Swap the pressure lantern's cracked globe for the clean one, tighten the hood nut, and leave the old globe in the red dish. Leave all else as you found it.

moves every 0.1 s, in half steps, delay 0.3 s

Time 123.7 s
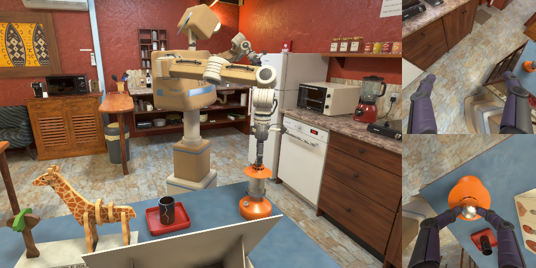C518 R552594456500600500480500402029t500477646i500522646e512515491 L600534640550573454449482416126t500575646i500426647e562500721

R492496503500494500500
R492496503500464500500
R494498503500430500500
R494498503502400500500
R494496503502384500500
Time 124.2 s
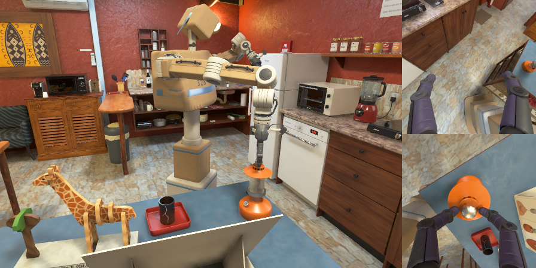C518 R552594456500600500484500401037t500473646i500526647e511515490 L600534640550573454449482416126t500575646i500426647e562500721

R492496503500380498500
R494498503500376498500
R494498503500376500500
R496498504502374500500
R496496502502378500500e504494502
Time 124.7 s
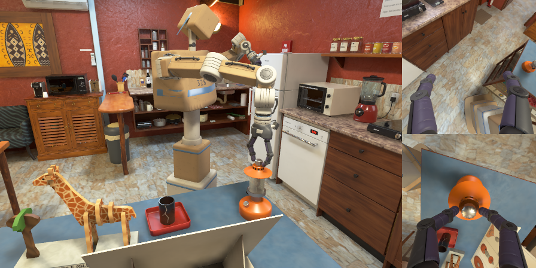C518 R551594456500600500569500428037t500473646i500526647e507510487 L600534641550573454449482416126t500575646i500426647e562500721

R494496501500376498500e502506504
R496496500500374498500
R494498501500376500500e505502506
R494500503500374500500e504508504
R496498502500378500500
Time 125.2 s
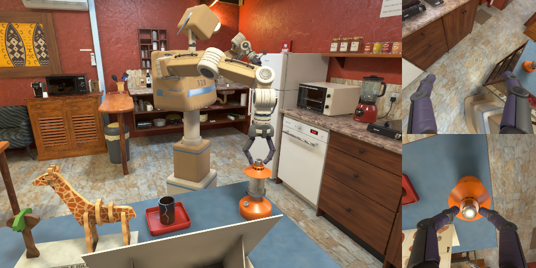C518 R552594456500600500596500529037t500473646i500526647e507508486 L600533640550573454449482416126t500575646i500426647e562499722

R496496502500378500500e506502503
R494496503500378500500e506508503
R494498503500374500500
R494498501500376500500e504502504
R496498500500378500500e506504503
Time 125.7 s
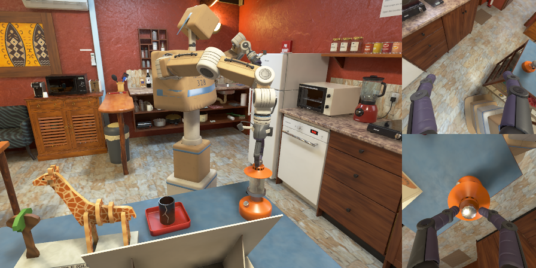C518 R551594456500600500518500598037t500473646i500526647e507508486 L600534640550573454449482416126t500575646i500426647e562500721

R496498502502376500500e506504503
R496496502500376500500e506504501
R494496503500376498500e502508504
R494498501500376498500
R494500501500376500500e505504506
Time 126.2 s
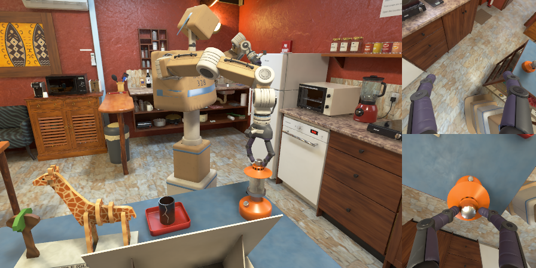C518 R551594456500600500420500560037t500473646i500526647e506508486 L600534640550573454449482416126t500575646i500426647e562500721

R496498502500376500500e509510505
R496498502500374500500
R496496500500374500500e507500505
R494498501500378500500t500505500i500495500
R496498502502390500500
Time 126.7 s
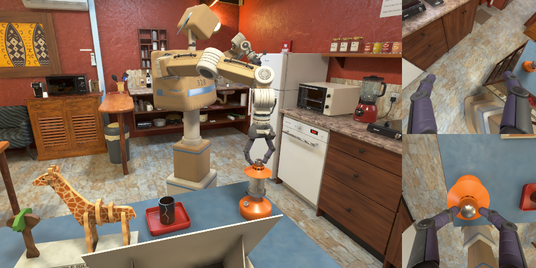C518 R551594457500600500410500457037t500473646i500526647e506508486 L600534640550573454449482416126t500575646i500426647e562500721

R494496503502406500500t500505500i500495500
R496496502500444500500t500503499i500495499
R496498500500480498500t500513496i500481493
Rt500522490i500468484
Rt500522490i500466483
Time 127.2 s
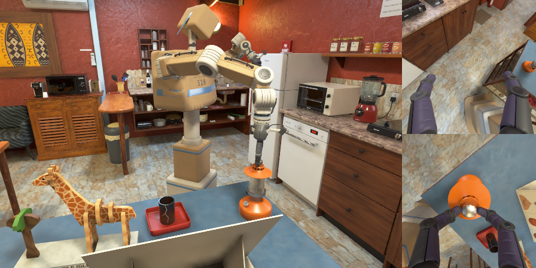C518 R551594457500600500482500402027t500478646i500522647e506505486 L600534640550573454449482416126t500575646i500426647e562500721

R496496502500506500500t500521491i500470485
R496496502500534500500t500519492i500471487
R496496502500570500500i500472487
R496496502500600500500t500518493i500473488
R496496500500616500500t500517493i500474488
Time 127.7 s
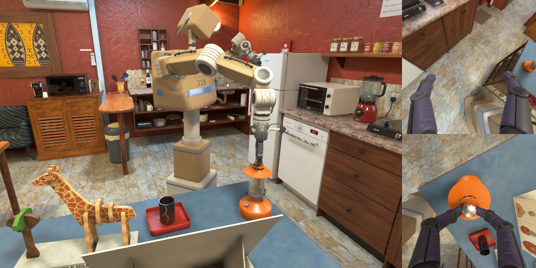C518 R551594456500600500483500402021t500481645i500519645e506505486 L600534640550573454449482416126t500575646i500426647e562500721

R496496500500622500500i500474489
R496496500500628500500t500516494i500476490
R494498501500626502500
R494498501500624502500t500519492i500472487e513510513
R494498501498628502500t500528485i500461477
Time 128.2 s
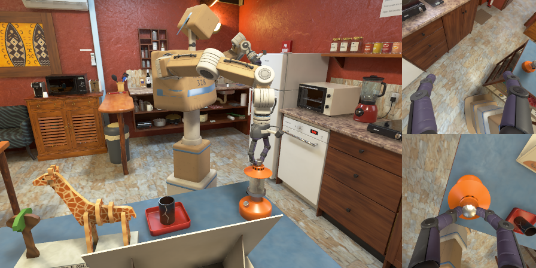C518 R551594457501600500410501456021t500481645i500519646e507510486 L600534641550573454449482416126t500575646i500426647e562500721

R492496501498626500500t500529485i500459476e500502502
R492498501498626500500t500530484i500459475e500500500
R492500501500626500500e500500502
R492504503500624500500e505508508
R490508503500626502500e509510509
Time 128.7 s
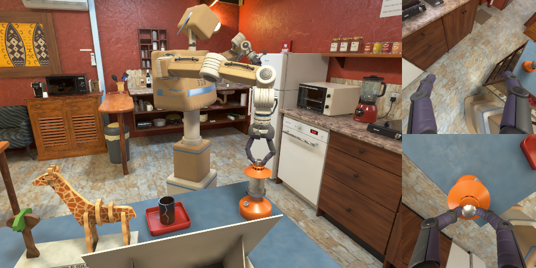C518 R552594456500600500421500561020t500481645i500518646e508512487 L600534641550573454449482416126t500575646i500426647e562499721

R490512503500624502500e511512509
R490514503500624502500e511516511
R490514503500624500500e507518505
R490514505502624502500e507510505
R490514505502628502500e506508503
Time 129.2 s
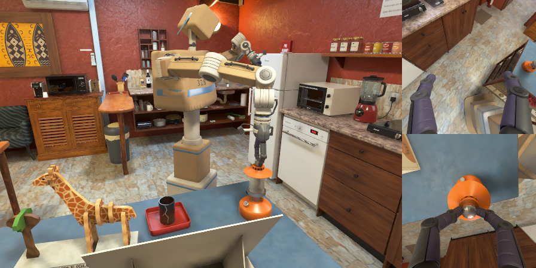C518 R552595456500600499519501598020t500482645i500518645e509512488 L600534641550573454449482416126t500575646i500426647e562500721

R492512505502624502500e507510507
R492512505500624500500e502514502
R493512507500622500500e504514502
R493512507502612502500e507510505
R494512505502598502500e505506506
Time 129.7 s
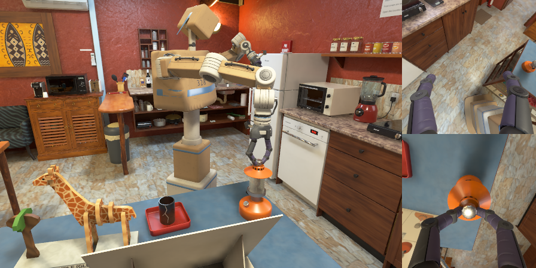C518 R552595456500600500596500527020t500482644i500518645e509513488 L600534641550573454449482416126t500575646i500426647e563500721

R494512505500580502500e502506504
R494512505500562500500
R494512505502536500500
R494512505502514500500
hold
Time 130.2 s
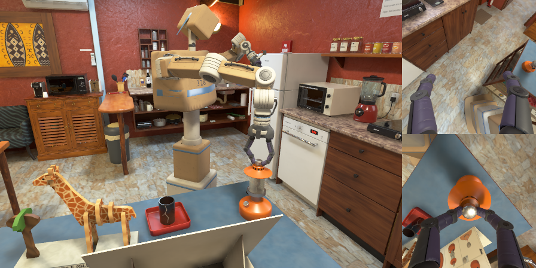C518 R551595456500600499583500444020t500482644i500519645e509513488 L600534641550573454449482416126t500575646i500426647e563500721

hold
R496512504502512500500t500531483i500455471
R496512504502526500500t500533481i500453468e505512506
R496512504500532502500e507506505
R496512504500534502500i500452468
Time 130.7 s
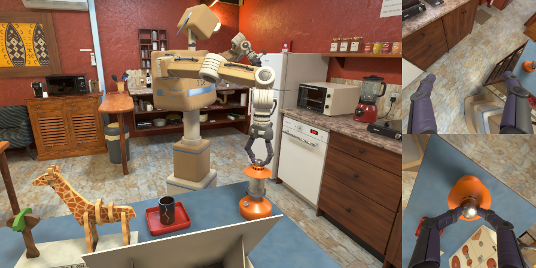C518 R551595456500600500576500435020t500482644i500519645e509513488 L600534641550573454449482416126t500575646i500426647e563500721

R496512504500534500500
R496512504502534500500
R496512504502534500500e504510502
R496512504500532500500e502510502
R496512504500520500500e502510500
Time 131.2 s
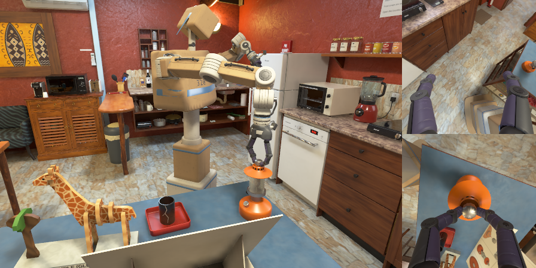C518 R551595456500600500553499415020t500482644i500519645e509513488 L600534641550573454449482416126t500575646i500426647e563500721

Re504510504
R496512502502502502500
Re505504506
hold
hold
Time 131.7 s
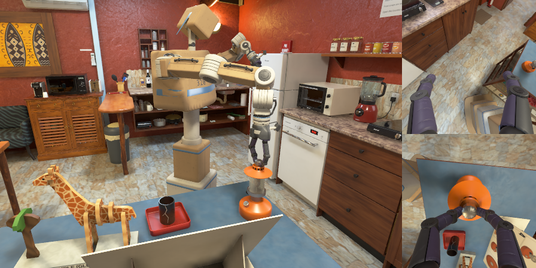C518 R551595456500600500537499407020t500482644i500519645e510514489 L600534641550573454449482416126t500575646i500426647e563499721

hold
R496508504500488500500t500526487i500461478
R496504504500478500500t500509497i500485495
R496498502502482500500t500499500i500501500
R496492502t500497500i500502500
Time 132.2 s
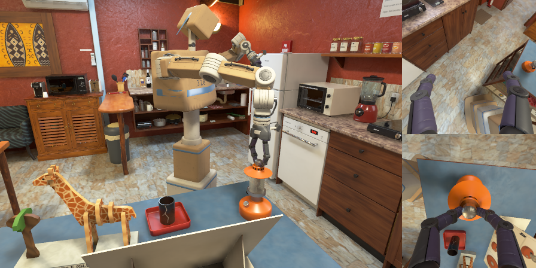C518 R551595456500600500537500407020t500482644i500519645e509513488 L600534641550573454449482416126t500575646i500426647e563500721

Rt500496500i500504500
R496492504500496500500
R494484503500480500500t500491501i500509501
R494472503500460498500t500480501i500520501
R492456503500434498500
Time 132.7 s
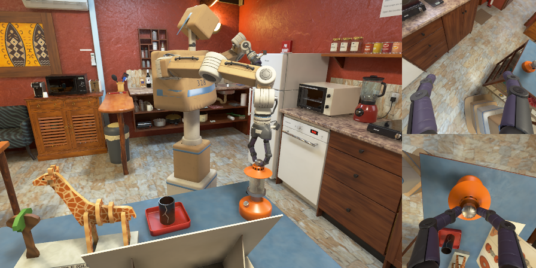C518 R552594456500600501546501411028t500478645i500522646e509511488 L600534640550573454449482416126t500575646i500426647e562500721

R488448505498418498500t500488500
R479454514489426493500
R472464521482446486500
R466468526478460478500
R461474532471468475500
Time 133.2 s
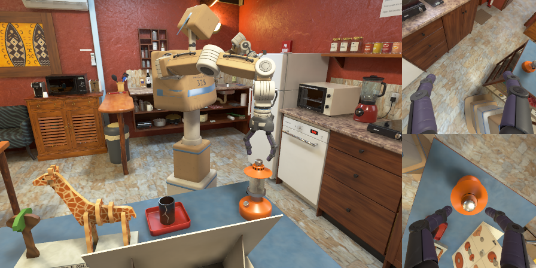C518 R551585457501600499583498444067t500458646i500541647e500501482 L600534640550573454449482416126t500575646i500426647e562500721

R458476537467474471500
R454478543463474470500
R452478545459474470500
R452480545457476472500
R456480541459478474500
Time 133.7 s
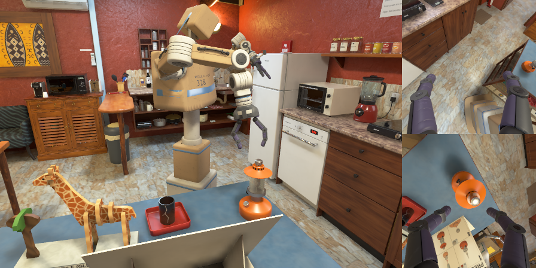C518 R543578463525594477592469476069t500457646i500542647e472498470 L600534640550573454449482416126t500575646i500426647e562500721

R465484532468484479500
R474488523476488486500
R485494512487494493500e517492504
hold
hold
